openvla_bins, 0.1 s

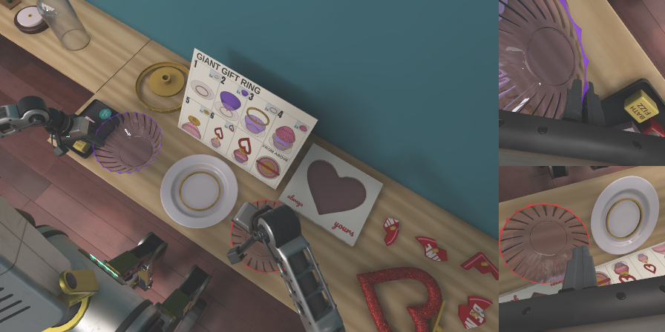R -5 149 703, -28 21 94, -79 -61 -10, 0. L -480 -72 913, 32 32 89, -95 14 29, 4. Base. Camera 1741, 6 -35 -93

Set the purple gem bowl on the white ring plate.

128 128 128 128 128 128 0 142 131 121 128 130 135 0 128 128 128
